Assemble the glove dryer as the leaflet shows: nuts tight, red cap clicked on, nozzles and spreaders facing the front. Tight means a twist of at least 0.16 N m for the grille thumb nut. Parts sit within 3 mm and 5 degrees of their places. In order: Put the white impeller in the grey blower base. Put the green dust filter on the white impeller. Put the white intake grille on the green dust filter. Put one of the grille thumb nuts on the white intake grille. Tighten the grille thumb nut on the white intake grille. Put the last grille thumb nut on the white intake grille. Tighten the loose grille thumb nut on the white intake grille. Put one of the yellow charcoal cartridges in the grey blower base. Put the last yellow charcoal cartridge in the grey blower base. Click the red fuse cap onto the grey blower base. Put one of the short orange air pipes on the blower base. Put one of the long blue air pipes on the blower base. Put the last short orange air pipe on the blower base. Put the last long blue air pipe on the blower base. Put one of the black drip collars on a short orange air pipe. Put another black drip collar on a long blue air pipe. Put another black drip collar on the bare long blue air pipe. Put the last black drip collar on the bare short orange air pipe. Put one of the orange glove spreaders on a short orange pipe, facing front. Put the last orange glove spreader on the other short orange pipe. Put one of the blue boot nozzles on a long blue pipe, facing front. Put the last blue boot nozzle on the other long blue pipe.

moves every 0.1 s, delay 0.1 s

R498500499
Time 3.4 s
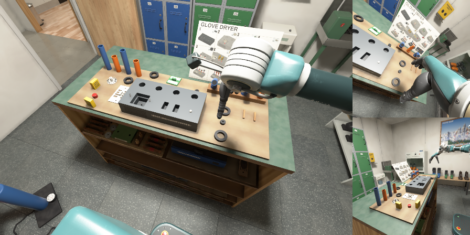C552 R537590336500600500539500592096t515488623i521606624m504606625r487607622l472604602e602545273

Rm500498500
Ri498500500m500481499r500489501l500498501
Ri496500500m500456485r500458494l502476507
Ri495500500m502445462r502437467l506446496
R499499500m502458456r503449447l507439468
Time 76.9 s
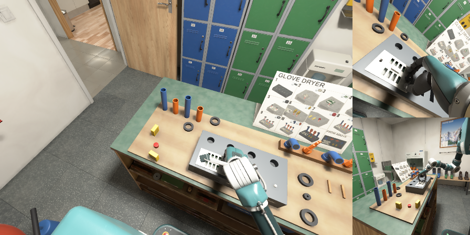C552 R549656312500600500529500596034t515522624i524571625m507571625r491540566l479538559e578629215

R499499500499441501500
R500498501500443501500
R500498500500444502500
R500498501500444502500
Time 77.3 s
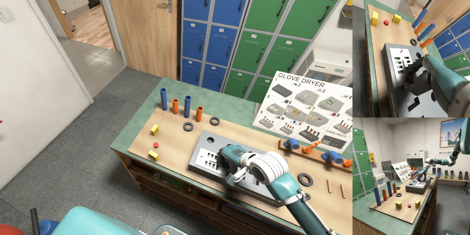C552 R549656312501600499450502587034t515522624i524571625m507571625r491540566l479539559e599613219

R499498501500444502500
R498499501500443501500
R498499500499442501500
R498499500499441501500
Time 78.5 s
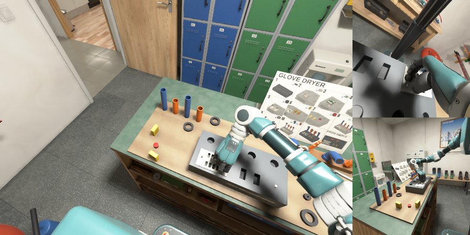C552 R549657312500600500442500418020t515529624i524566625m507564626r491540566l479539559e595598261

R500500499500543500500t501505499i499499500m499497499
R500500499500551499500t502510497i499496499m499494497r499500497l500500498
R499500498500556499500t503514496i499493498m499492497
R499500498500559500500m500492497r500500497l501500497
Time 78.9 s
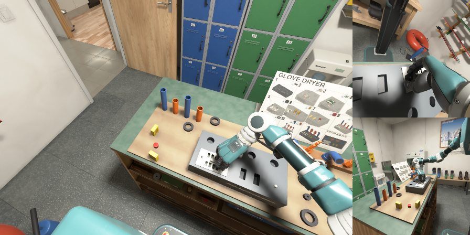C552 R550657312500600500413500451019t514530624i524565625m506563626r491540566l479539559e600601250

R499500498501560500500t503513496i499493498m500492497r500500497
R498500498501558500500l501501498
R497500498501557500500r500500497l500500498e498514454
R497500498501556500500r500500497l500500498e483527457
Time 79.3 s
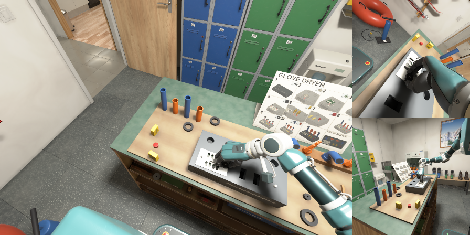C552 R550657312501600499408501539017t514531624i523564625m506562625r490540562l479540556e605604231

R497500498501557500500
R497500498501557500500r500501497l500501498e467534472
R496500499501558500500
R496500499500559499500
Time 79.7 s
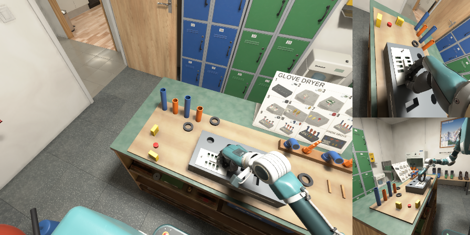C552 R550657312500600500453500588017t514531624i523564625m506562625r490540559l479540554e597615216

R496500499500560499500r500501499l500501498
R497500500501558499500
R497500500501554499500t503512497m500493498
R497500500500545499500t502506499i500497499m500497499l500500501
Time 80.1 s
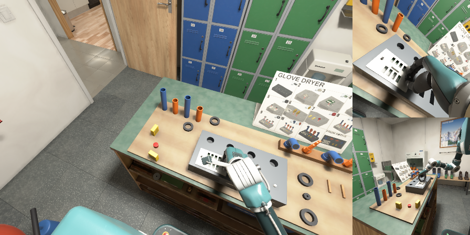C552 R549657312499600500541500591017t514531624i523564625m506562625r490541557l478541551e573631216

R497500500500534500500t501500500i500501500m500501500r500499500
R497500499500520500500t500499500
R498500499500509499500t501499500i500502500m500502500
Rt501498500i500503500m500502500
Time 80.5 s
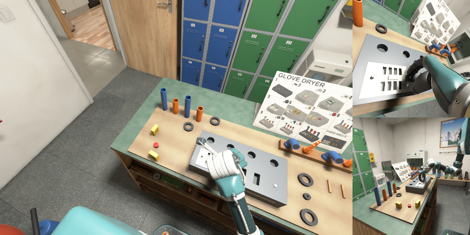C552 R550657312499600501579500562020t513529624i524565625m506564626r490541557l478541552e557636221

Rt501496500i500504500m500503500
Rt502493500i500505500m500507500r500499502l500500502
Rt502492500m500505500r500501505l501497503
Rt502493500r500500505l500499503
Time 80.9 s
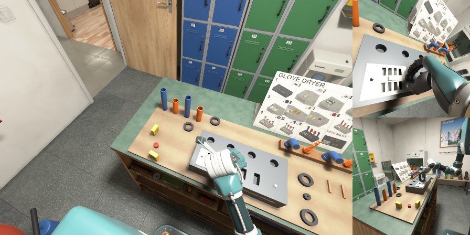C552 R550657312500600500580500560027t514526624i524569625m506568626r490540557l478541552e556636222

R498499500500493500500m500501500
R499497500500483500500r500500502l500500502e521495493
R500496499500470500500t500501500r500500502
R500497499500459500500t499502500
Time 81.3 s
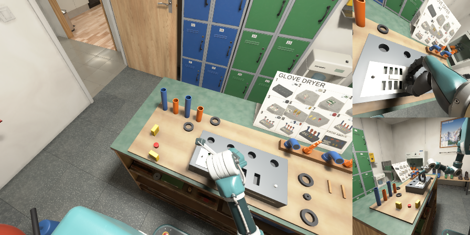C552 R549657312500600500576500565036t516520624i524571625m506571626r491540562l478540555e560635220

R500499499499450500500t499503500r499500502l500500502e559476483
R499499500499445500500r499500502
R499499500500442501500
R499498500500441502500r500500501l501500501
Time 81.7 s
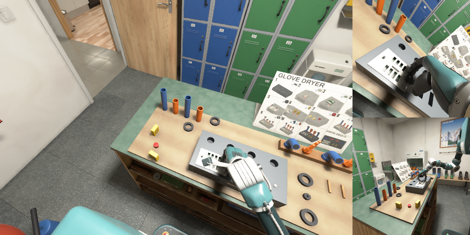C552 R550656312501600499527501596034t515522624i524571625m506571626r490541564l478539558e581627215

R500498500500442502500
R501498501500444501500l501500501
R500499501500444501500
R500499501500443501500e511483535
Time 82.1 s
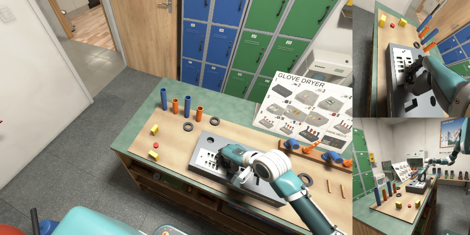C552 R549656312501600499441501580034t515522624i524571625m506571626r490541566l479539559e600611220

R499498501500441502500
R498498500499441502500
R498498501499441501500
R498499501499441501500m500499499
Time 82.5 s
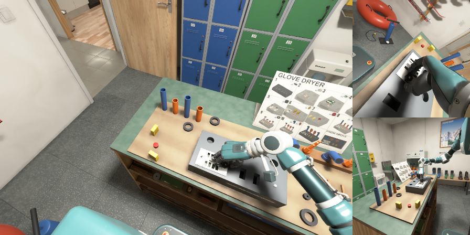C552 R550656312501600500401501513034t515522624i524571625m506571626r490541566l479539559e602606236

R498499501500443501500t500504500i500496500m500494499
R498500500500447500500m500495500
R498500499499455499500t500504500i500496500m500496500
R498500499499465499500t500504500i500496500m500496500e490485530
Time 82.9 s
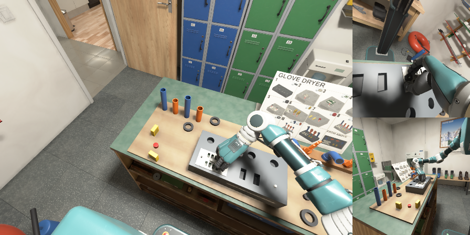C552 R550656312499600501421500439027t515525624i524568625m506567625r490541566l479539559e596603254

R499500500499484500500i500496500m500495500
R500500500500506500500t500503500i500496500e505494500
R499501499500526500500t500504500i500501500m500501500
R500500499500540499500i500501500
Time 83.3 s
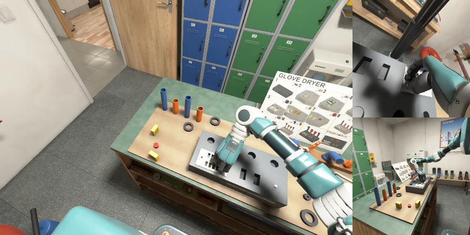C552 R550656312500600500439500421020t515529624i524565625m506563626r490541566l479539559e595599260

R499500499500550499500t501502500i500498500m500497499
R499500498500555500500t502507498i499494499m500493498r500500498l500500499
R499500498501558500500t502512496i499492498m499490497r500500497l500500497
R499500498501559500500t502514496
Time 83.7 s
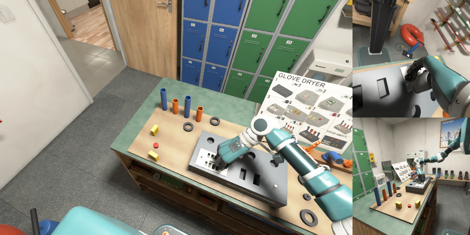C552 R549657312500600500404500473019t514530624i524565626m507564625r490541565l479539559e601602246

R499499498500559500500t502514496i499493498r500500497l501500497
R498499498500558500500r500500497l501501498e504509455
R497499499501557500500l501501498e488523456
R497500499501556500500r500500497l500500498e475533460
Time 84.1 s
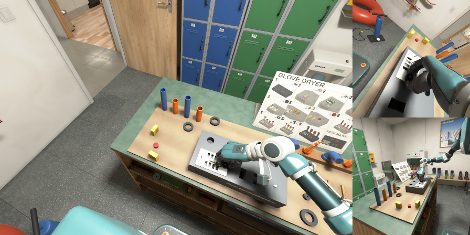C552 R550657312500600499409501542018t514530624i524564625m506563625r490540562l479540556e605605228

R497500499501557500500
R497500499501558499500r500501497l500500498
R497500499501559499500e447541487
R497500499501560499500
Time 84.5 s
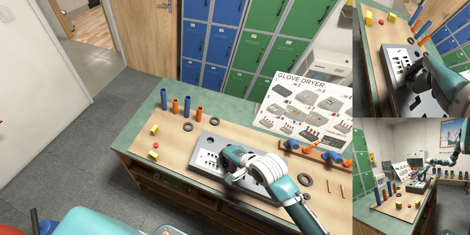C552 R549657312499600499466500594018t513530624i524563625m506563625r490540559l479540554e593618216

R497500499501559499500r500501498l500501499
R497500500501555499500
R498500500500548500500t502508498i499497499m500496498r500500499e446519519
R498500499500538500500t500501500i500499500m500499500r500499501l500499501
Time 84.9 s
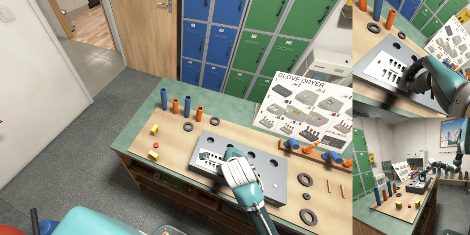C552 R549657312499600500552500586018t513530624i524563625m506563625r490542556l478541552e568633217

R498500499500525499500t500499500i500501500m500501500
R498500499500512499500t500499500i500502500m500501500r500500501
Rt501498500i500502500m500502500
Rt501497500i500503500m500502500
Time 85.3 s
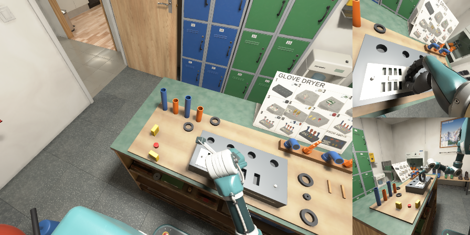C552 R550657312500600500580500561021t512529624i524565625m506565626r490541557l478540553e557636221

Rt501494500i500506500m500507500r500500502l501500502
Rt501495500i500505500m500506499r500498503l500500503
Rt501497500m500504499r500499506l500499503
R499499500500497500500t501499500l500500502
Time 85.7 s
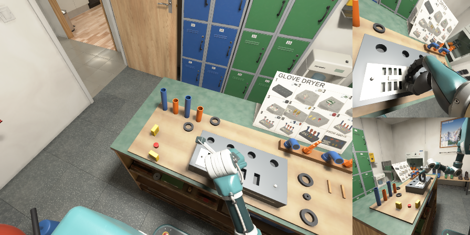C552 R549657312500600500580500560032t514524624i524570625m506571625r490541559l478540554e556636222

R499498500500487500500l501500502
R500497500500474500500r500500502
R500498499500461500500r500500502l500500502e547486483
R500499499500451500500
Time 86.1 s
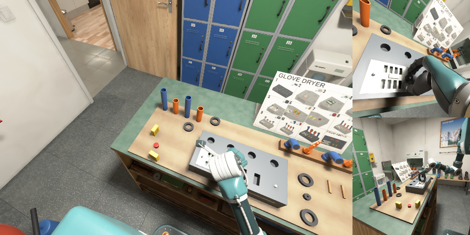C552 R550656312500600500568500573034t514523624i524571625m506572625r490540564l479540557e562635219

R499499499500443500500l500500502
R499499500500439501500
R499498500499438501500
R500498500499439501500l500499501
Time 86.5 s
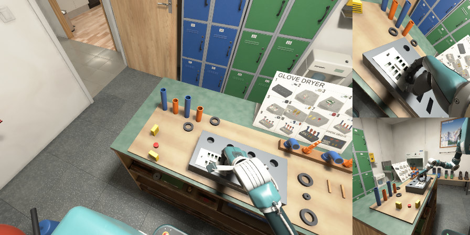C552 R549656312501600500499500600034t514523624i524571625m506572625r490540566l478540559e586624215

R500498501500441502500
R500499501500442502500
R500498501500442502500e511483535
R499498500500441501500
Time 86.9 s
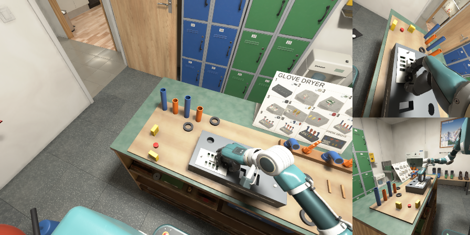C552 R549656312501600499433501574034t514523624i524571625m506572625r490540566l478539560e602609223

R498499500500439501500
R498499501499438501500
R498499501499438501500
R498498501499438501500t501502500i500497500m501498500
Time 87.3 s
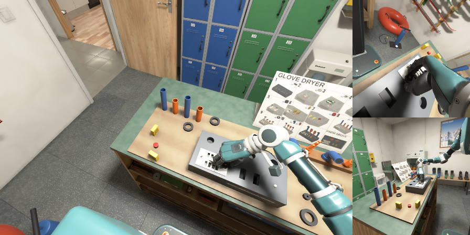C552 R550656312501600500401501489034t514523624i524571625m506572625r490540566l478539560e601605242

R498499500499441500500t501505500i500495500m501496500e481486549
R497500500499446500500i500495500e487475546
R498500500499457499500t500504500i500495500m500496500e494469538
R499499500499470499500t500504500i500495500m500496500e497472528
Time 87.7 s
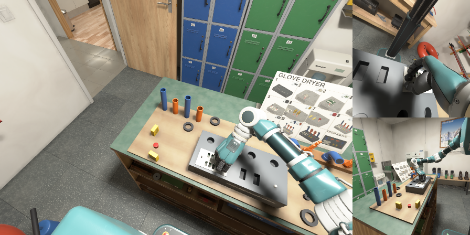C552 R549656312500600500439500420026t515526624i524567625m507569625r490540566l478539560e594599260

R499500499500493500500i500499500m500496500
R500500499500515500500t500504500m500496500
R500500499500535500500t500504500m500496500e514504480
R500500499500546500500t500499500i500498499m500501500
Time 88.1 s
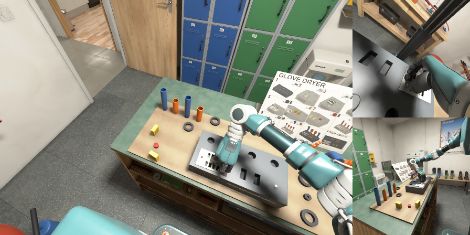C552 R550656312500600500453500412020t515530624i524566626m507564625r490540566l478539560e596593265

R500500499500555500500t502505499i499495499m500498499l501500499e521512458
R499500498500560500500t502510497i499493498m499495498r500500497l501500497
R499499499500563500500t503515495i499493498m499492497
R499499499500563499500t503514496r500500497l501500497
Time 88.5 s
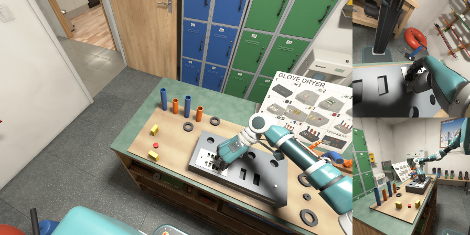C552 R550657312500600500406500465019t514530624i524564625m507564625r490540565l479539559e603597250

R499499499501562499500t503514496i499493499r500500497l501501497
R497499498501560500500i499492498r500500497e504513450
R496499498501559500500r500500497l500500498e484535449
R496500499501559500500r500500497l500500498e463553451
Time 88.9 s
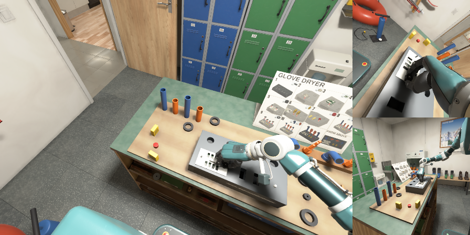C552 R550657312501600499412501548017t515531624i524564626m506563625r491540561l479540555e609599230

R497500499501561499500e454553460
R497500499501563499500
R497500499501563499500i499494498r499501498l500501498
R497500500501563499500
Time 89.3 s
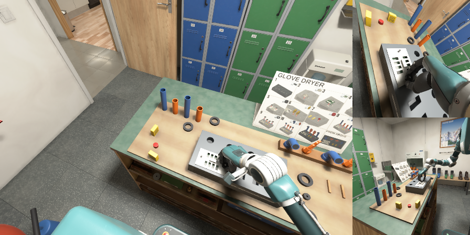C552 R549657312499600499477501597017t514531624i524563625m506563625r491540558l479540553e592619216

R498500500501561499500
R498500500501557499500t504512497i499495499m500495499r500501500l500501499
R498500500500546499500t502505499i499498500m500498500l500501500
R498499500500534499500t500499500i500501500m500501500r500500501l500500501
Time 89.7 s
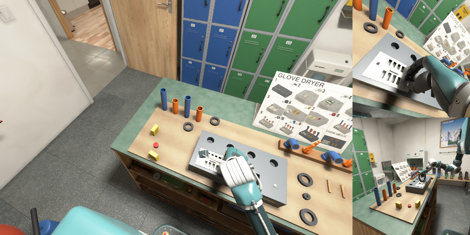C552 R550657312499600500556500583017t514531624i524563625m506563625r490541557l478541551e567633217

R498500499500520499500r500499500l500499501
R498500499500509499500t500499500i500502500m500502500
Rt501498500i500503500m500502500
Rt501495500i500505500m500504500r500500501
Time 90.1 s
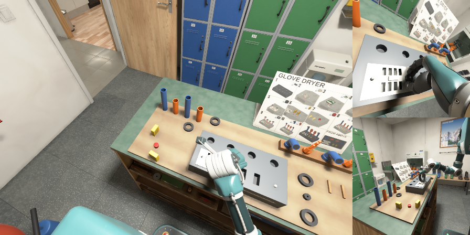C552 R550657312499600500580500560021t513529624i524565625m506565625r490540557l478540552e556636221

Rt501494500i500505500m500506500r500500502l500500503
Rm500504500r500501505
Rt501498500r500500504l501499502
R499499500500492500500l501498503
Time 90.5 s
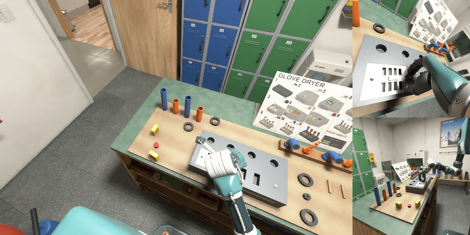C552 R549657312500600500580500560032t514523624i524570625m506571625r490540559l478540554e556636222

R499498500500481500500r500500502l501499503
R500498499500468500500m500501500r500500502l501499503e539490485
R500498499499457500500r500500502
R500499499499447500500r500500502l500500502
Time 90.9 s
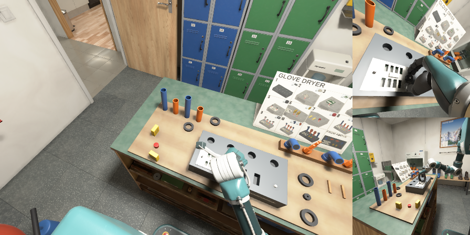C552 R550656312500600500563500577033t515523624i524571625m506571625r490540563l479539558e564635218

R499499499500442501500r500500502
R499499499500440501500
R500498500500440501500
R500498501500440501500
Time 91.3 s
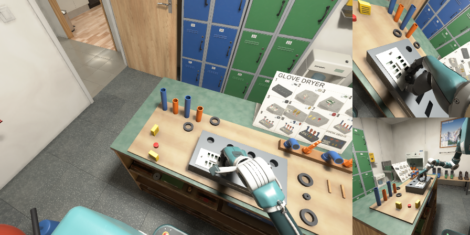C552 R549656312501600499491501600034t515522624i524571625m506572625r490540566l479538559e588623215

R501498501500442502500
R500499501500443502500
R500499500500442502500e507486538
R498499500500441501500
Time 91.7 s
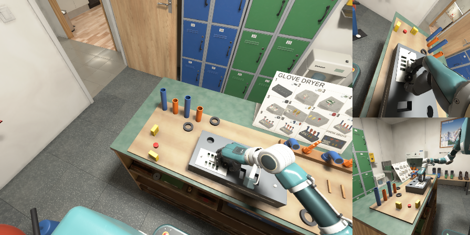C552 R550656312501600499421501561034t515523624i524571625m506572625r490540566l479539560e603608224

R498498501499440501500
R498498501499439501500
R498499501499439501500t500501500i500499500
R498500500499441500500t500505500i500495500m500495500
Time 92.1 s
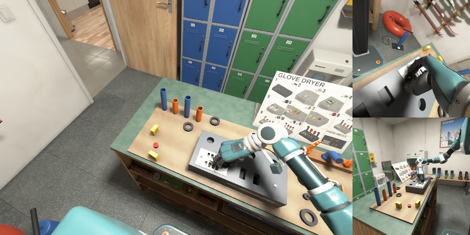C552 R550656312500600500401500483034t515523624i524571625m506572625r490540566l479539560e600605243

R498500500499445500500
R498500500499454500500t500505500i500495500m500495500e488480538
R499500499500464499500t500504500i500495500m500495500e496474531
R500499499500484499500t500504500i500495500m500495500
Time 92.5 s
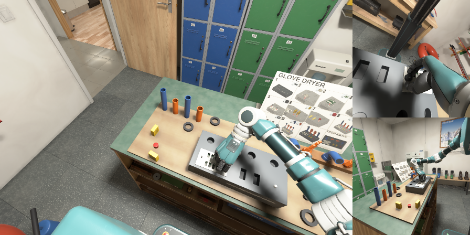C552 R549657312499600500440499420024t515527624i524566625m506567625r490540566l479539560e594600260

R499500499500506500500t500504500i499499500m500495500e505494501
R500500500500527500500t500500499i499497500m500499500
R500500500500541500500t501506498i499495498m500498498r500500499l500501499
R499500499500551500500t502511497i499491498m500495498r500500497l501500498
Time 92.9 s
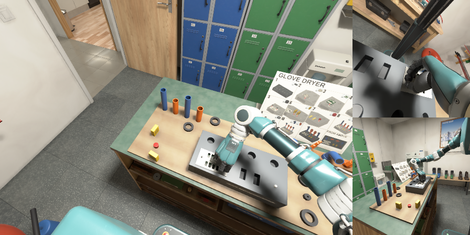C552 R550656312500600500439500421020t514530625i524565626m506564626r490540566l479539560e596596262

R499500499500557500500t502514496i499491497m500493497l501500497
R499499499500560499500r500500497l501501497
R499499499500561499500m500493497r500500497l501500497
R499499499501561500500r500500497l500500498
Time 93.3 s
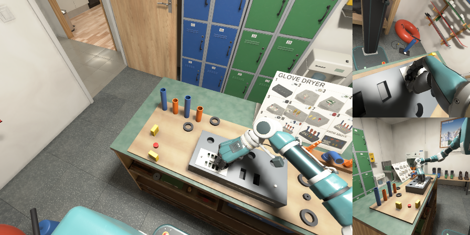C552 R550657312500600500404500474017t514531624i524563626m506563625r490540563l479539557e604600245

R499499499501559500500t503513497r500500497l500500498e503513449
R497499499501558500500e484533449
R497500499501558500500t504513497r500501497l500501498e466547452
R498500499501559499500e459546461
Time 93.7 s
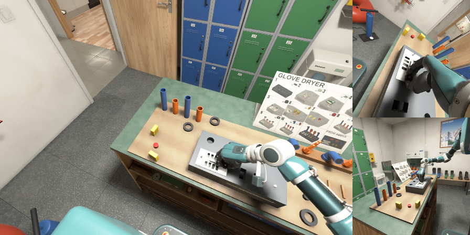C552 R549657312500600499421501562017t514531624i524563625m507563625r490540559l479539554e604606225

R498500499501560499500
R497500499501561499500t504514496r499501499l500501499
R497500499501562499500
R498500499501561499500
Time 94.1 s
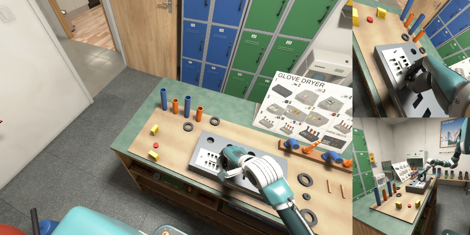C552 R549657312499600499492501600017t514531624i524563625m506563625r490541557l479540552e587623214

R498500500501557499500r500501499l500501499
R498500500500549499500t502508498i499496499m500497499
R498500499500539499500t500501500i500499500m500499500r500499500l500499500
R498500499500526499500t500499500i500501500m500501500r500499501l500499501
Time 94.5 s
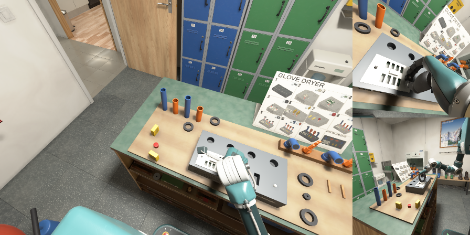C552 R550657312499600500564500577017t514531624i524563625m507563625r490542556l478542551e561635218

R498500499500513499500t501498500i500502500m500501500
Rt501498500i500502500m500502500
Rt501498500i500503500m500502500
Rt501494500i500506500m500507500r500500502l501500502
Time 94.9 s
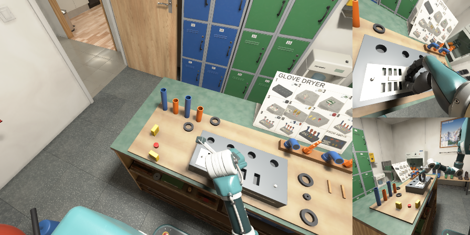C552 R550657312500600501580500560022t514528624i525565626m507565625r490541557l478541552e553637221

Rm500505500r500499504l500500503
Ri499504500m500504500l500499503
R499499500500494500500i499501500r500501504l500500503
R499498500500484500500r500501504
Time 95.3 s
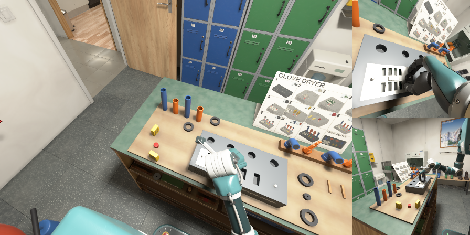C552 R549657312500600500580500560033t515523624i524571626m507571625r490540561l478540555e553637221

R500497499499472500500r500500504l501500502
R500498499499460500500r500499503e548487484
R500499499500451500500l500500501
R499499499500445501500l500500501
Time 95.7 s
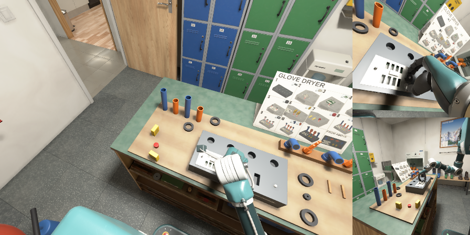C552 R550656312500600499554501584034t515522624i524571626m507571625r490540565l478540557e565634217

R499499500500442501500
R499498501500441501500
R500499500500442501500l500499501
R500499500500442502500
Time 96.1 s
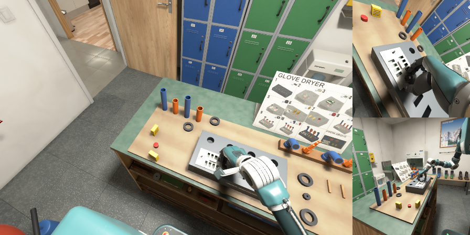C552 R549656312501600499488501599034t515522624i524571626m507571625r490540566l478540558e589622215

R500499500500442502500
R500498501500441501500l501500501e514481538
R499498501500441501500
R498498501499441501500
